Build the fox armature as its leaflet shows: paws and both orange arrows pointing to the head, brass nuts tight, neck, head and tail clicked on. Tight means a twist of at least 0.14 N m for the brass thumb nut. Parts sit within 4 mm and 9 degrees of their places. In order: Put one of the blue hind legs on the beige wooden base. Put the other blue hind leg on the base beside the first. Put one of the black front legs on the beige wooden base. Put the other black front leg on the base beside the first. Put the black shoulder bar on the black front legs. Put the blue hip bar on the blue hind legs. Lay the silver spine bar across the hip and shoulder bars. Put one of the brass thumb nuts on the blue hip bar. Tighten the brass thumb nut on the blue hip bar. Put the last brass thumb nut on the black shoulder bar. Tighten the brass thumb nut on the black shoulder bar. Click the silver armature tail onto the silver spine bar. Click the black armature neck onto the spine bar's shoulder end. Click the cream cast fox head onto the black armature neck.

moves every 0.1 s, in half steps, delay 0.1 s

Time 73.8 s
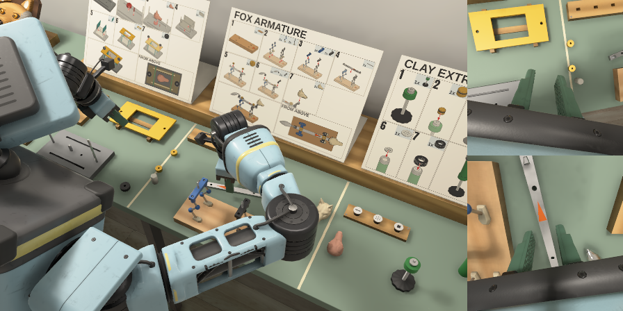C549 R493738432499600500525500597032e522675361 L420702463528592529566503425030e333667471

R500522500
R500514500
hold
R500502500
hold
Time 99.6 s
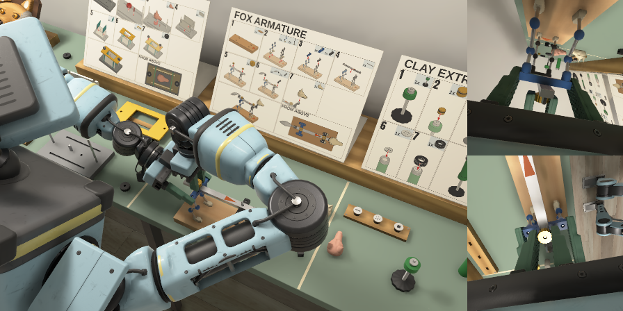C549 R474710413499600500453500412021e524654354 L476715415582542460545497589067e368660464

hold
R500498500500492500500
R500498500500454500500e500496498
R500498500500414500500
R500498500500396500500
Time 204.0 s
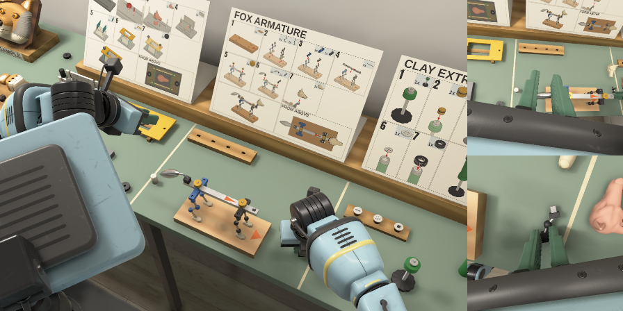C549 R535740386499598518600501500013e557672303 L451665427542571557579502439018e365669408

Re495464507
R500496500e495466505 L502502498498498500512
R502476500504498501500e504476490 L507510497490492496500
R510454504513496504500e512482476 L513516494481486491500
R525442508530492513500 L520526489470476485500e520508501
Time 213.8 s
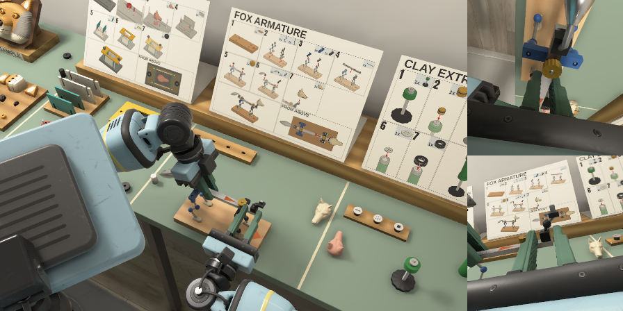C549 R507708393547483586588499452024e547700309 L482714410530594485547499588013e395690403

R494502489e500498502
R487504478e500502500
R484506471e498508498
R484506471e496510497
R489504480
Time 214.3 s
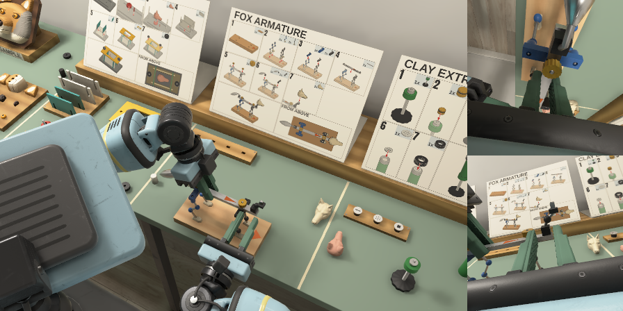C549 R504709388547483587588499452024e547701309 L482714409530594485547499588013e395690403

R494504489
hold
hold
hold
R511482506493500505534
R524466514486502510500
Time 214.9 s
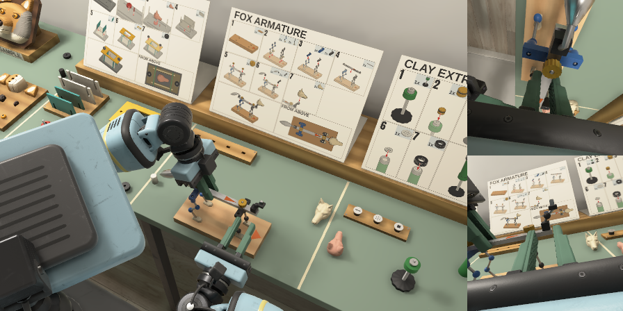C549 R503710386547483587588499452024e546702309 L482714409530594485547499588013e395690403

R539452523477502515500
R550446530470502519500
R559448536464504524500
R566460539459504528500e527434486
R574490543454504531500e520442487
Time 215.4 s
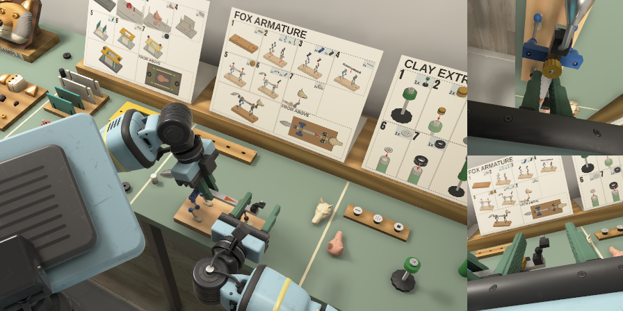C549 R515697393550511586586502450058e553690306 L482714409530594485547499588013e395690403

R580520544450506532500
R580538542448508534500
R577546539450508534500
R567560535456506531500
R558574530461506526500
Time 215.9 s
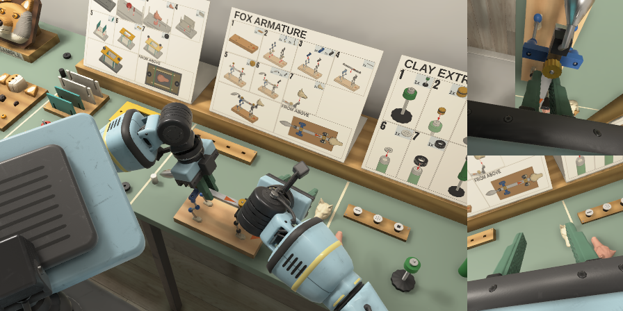C549 R536702405543562566582503443058e555679306 L482714409530594485547499588013e395690403

R552584527464506522500
R550584527466506521500
R545578522471506517500
R536568518475506514500
R521552509485502508500
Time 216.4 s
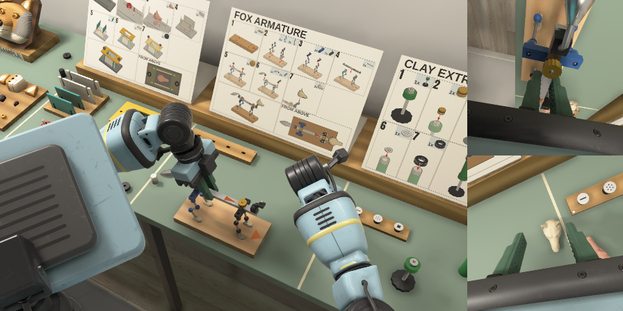C549 R551723413529588538578502437058e548681316 L482714410530594485547499588013e395690403

R508534503493500503500
R502516498
R500504500
hold
hold
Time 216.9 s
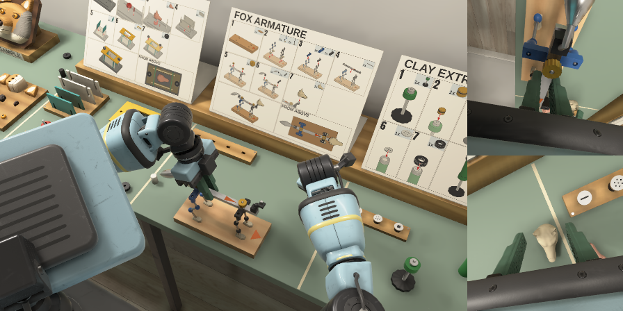C549 R554731414525592531577500437058e544683320 L482714409530594485547499588013e395690403

R498518498
R497536495
R496542497500498500500
R498538500
R498528500
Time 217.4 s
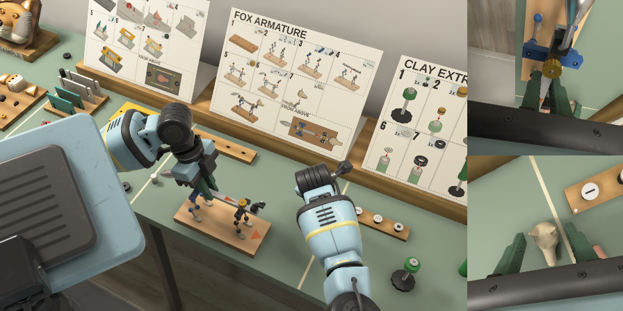C549 R553738414525591532578500437058e544686319 L482714409530594485547499588013e395690403

R498520500
R500510500
hold
hold
R500500500500500500494
hold
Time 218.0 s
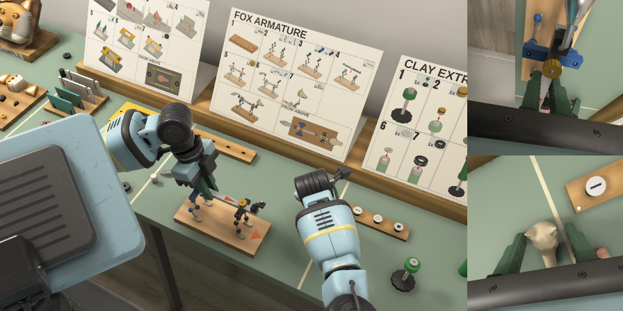C549 R553742413525591532578500437058e544689319 L482714409530594485547499588013e395690403

R500500500500500500494
R500500500500500500494
hold
R500500500500500500494
hold
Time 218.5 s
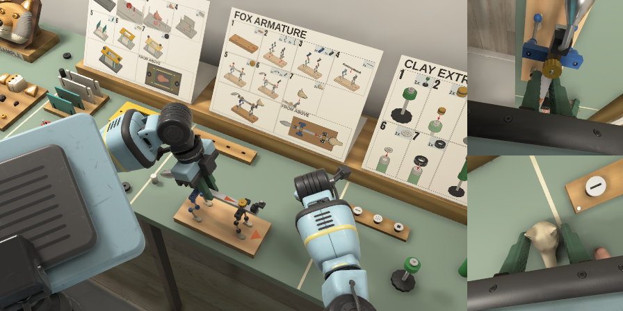C549 R553742413525591532578500437040e544689319 L482714409530594485547499588013e395690403

R500500500500500500494
hold
R500500500500500500494
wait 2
R508478503504502499500
R519456509511502496500
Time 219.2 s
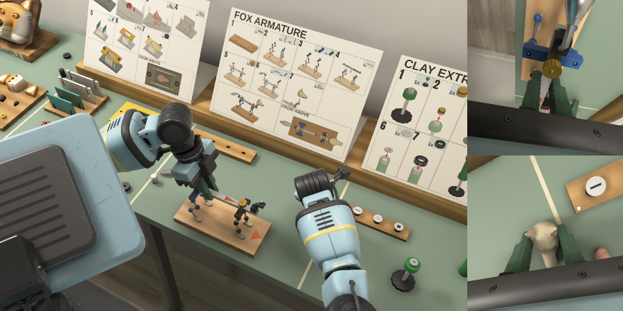C549 R553742413525591532578500437037e544689319 L482714409530594485547499588013e395690403

R547442520524506490500
R576438531537512484500e524480478
R585430536544510481500e525484474
R584422534548506480500
R581416527548504480500
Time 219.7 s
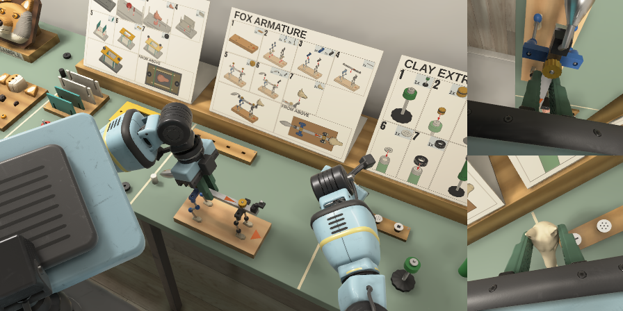C549 R570724421540574555574510433037e549684315 L482714409530594485547499588013e395690403

R575410523548502480500
R566402519548496478500
R555396513548490478500
R544390505546484477500
R531386497545478475500
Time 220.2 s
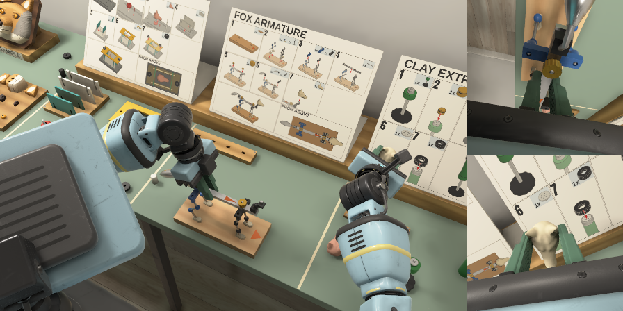C549 R589698426548533581579523444037e555684306 L482714409530594485547499588013e395690403

R510384489543470475500
R489386482539460472500
R463402476529450470500
R442422470519444471500
R429454466506446475500
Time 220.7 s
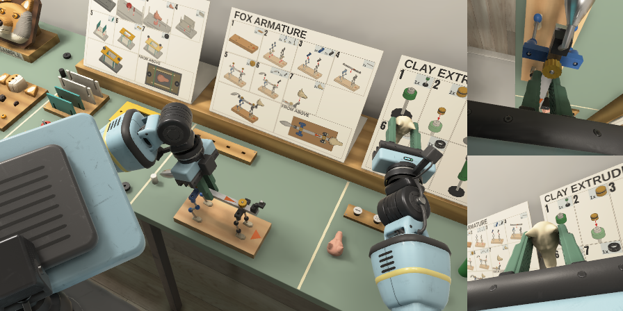C549 R586668422517493598598513484037e561680294 L482714409530594485547499588013e395690403

R423482463494448477500e512430462
R417508460484448477500e507430473
R410530457473446477500
R408544454463448476500
R408558454456452474500
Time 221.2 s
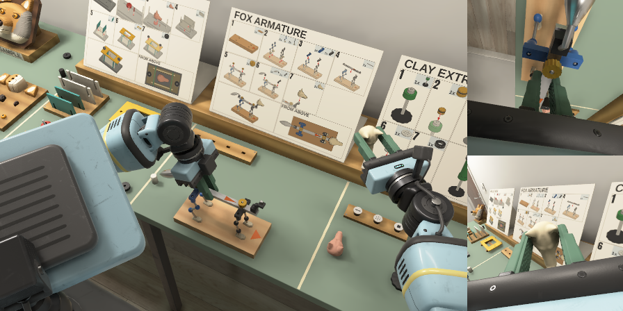C549 R563667411466507594594494534037e564661285 L482714409530594485547499588013e395690403

R412564455454456472500
R414564457452460472500
R411560461450464470500e476450535
R408556467449466465500e472460544
R405548472454468462500e466462557
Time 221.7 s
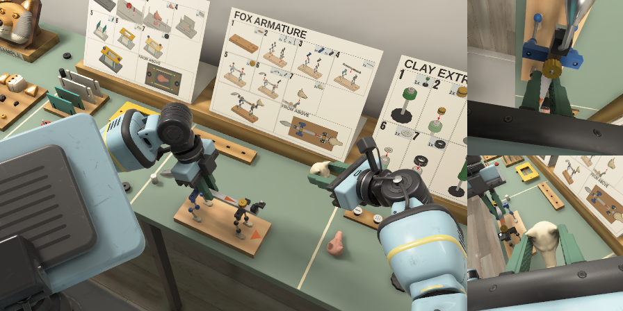C549 R538684399443555561571495570037e560645288 L482714409530594485547499588013e395690403

R402536478458468459500e459466562
R406526482464472458500e455468564
R415516486472478459500e451466561
R439516490481484468500e460476544
R468520495490492484500e477490527
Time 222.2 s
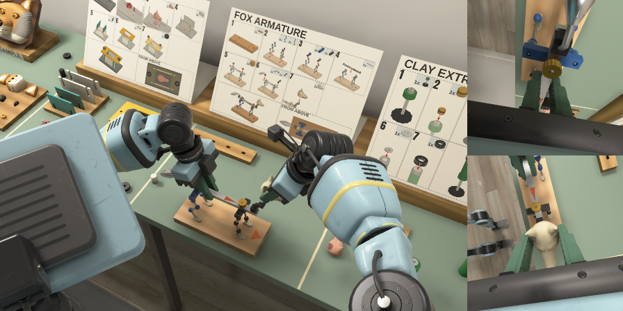C549 R513692394461589523550500587037e548636304 L482714410530594485547499588013e395690403

R488518498497496495500
hold
hold
hold
R500504500
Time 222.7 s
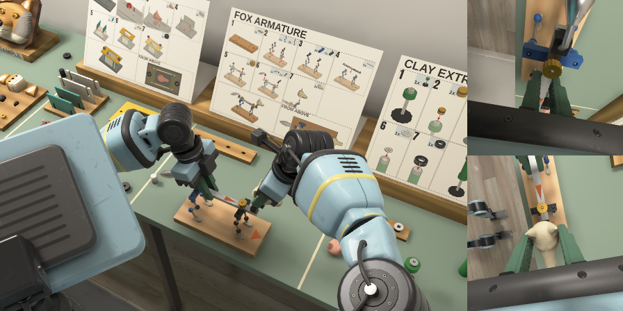C549 R510695394464591520548500588037e545635308 L482714409530594485547499588013e395690403

R498510500502498500500
hold
hold
hold
R500504500
R500506500500502500500
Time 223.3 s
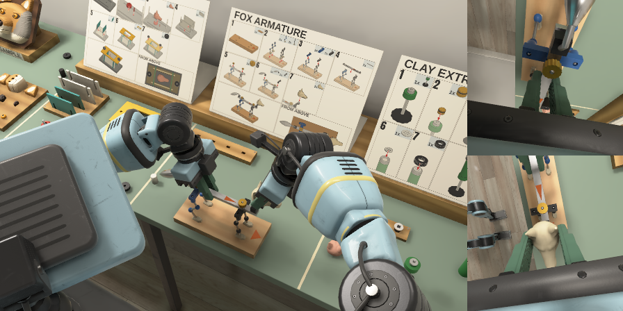C549 R510696394464591520547499588037e546635308 L482714409530594485547499588013e395690403

R500508500
R500506500
R500506500
R500508500
R500510500
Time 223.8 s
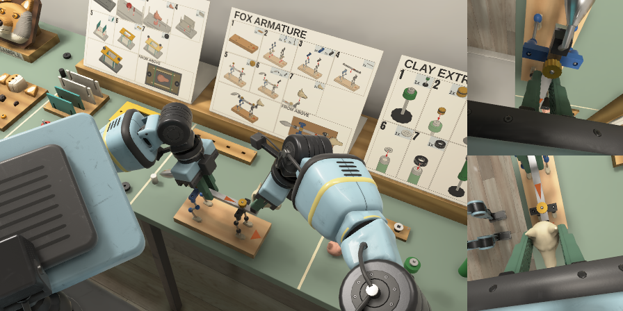C549 R510698394464591520548499588037e546636308 L482714410530594485547499588013e395690403

R500506502
R500502500
hold
R500500500
hold
R500502500
R500508500
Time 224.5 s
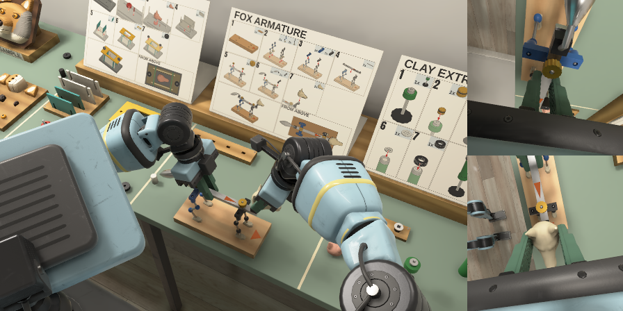C549 R510699394464591520548499588037e546637308 L482714410530594485547499588013e395690403

R500516500
R500522500
R500528500
R500528500
hold
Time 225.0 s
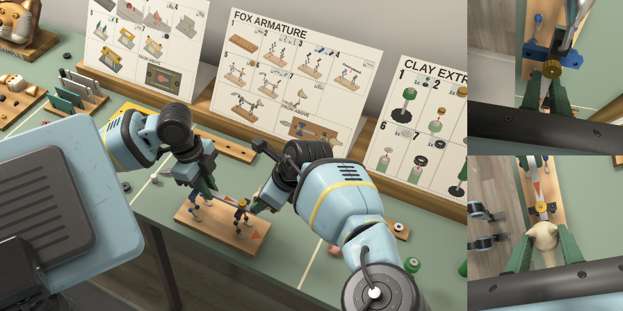C549 R510700394463590522547498588037e547637308 L482713409529594485547499588013e395690403

R498514502
R498502502
R498494502
R498490500
R498490500 L500500500500500500500
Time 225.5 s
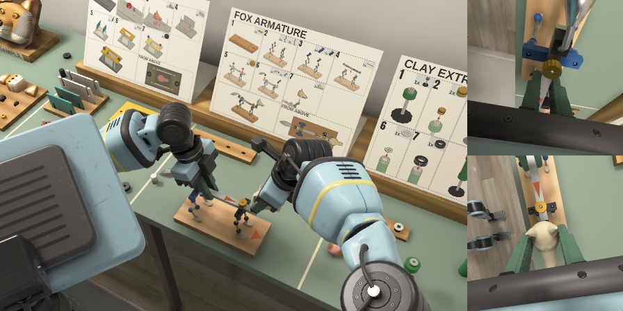C549 R510700394464591521548499588037e547637308 L482714410530594484547499588013e395690403

hold
hold
hold
R500502498
R500506498
R500506498
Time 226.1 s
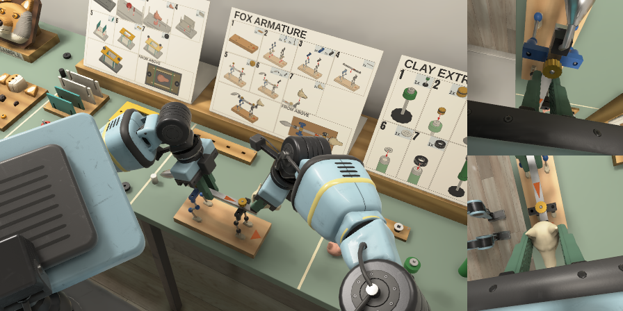C549 R510699394465591521548499588037e546637308 L482714409531594484547499588013e395690403

R500504500
hold
L500500500
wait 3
R500504500
hold
hold
R500502500498500500517 L500500500500500500517
